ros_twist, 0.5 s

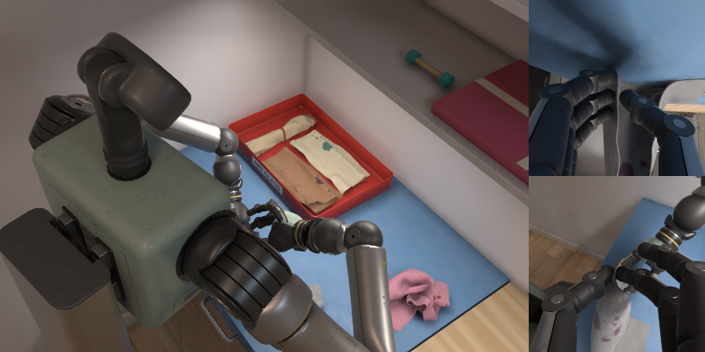R 336 14 245, -15 85 -50, 96 25 14, 0, tips 0 -11 145, 23 30 147, 0 5 143, -23 30 147. L 359 89 37, -45 -62 -65, 81 -59 0, 3, tips 0 12 144, 23 -9 146, 0 -9 146, -23 -10 146. Base. Camera -284 -606 1349, 50 47 -73, 69 -73 1

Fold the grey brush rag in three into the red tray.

right_twist: {linear: {x: 0.000, y: 0.000, z: 0.000}, angular: {x: 0.00, y: 0.00, z: 0.00}}
right_gripper: {position: 0.000}
right_thumb: {thumb_x: 0.000, thumb_y: 0.000, thumb_z: 0.000}
right_index: {index_x: 0.000, index_y: 0.000, index_z: 0.000}
right_middle: {middle_x: 0.000, middle_y: 0.000, middle_z: 0.000}
right_ring: {ring_x: 0.000, ring_y: 0.000, ring_z: 0.000}
left_twist: {linear: {x: 0.000, y: 0.000, z: 0.000}, angular: {x: 0.00, y: 0.00, z: 0.00}}
left_gripper: {position: 0.000}
left_thumb: {thumb_x: 0.000, thumb_y: -0.008, thumb_z: 0.000}
left_index: {index_x: 0.000, index_y: -0.020, index_z: 0.002}
left_middle: {middle_x: 0.000, middle_y: 0.020, middle_z: -0.010}
left_ring: {ring_x: 0.000, ring_y: -0.018, ring_z: 0.000}
cmd_vel: {linear: {x: 0.000, y: 0.000}, angular: {z: 0.000}}
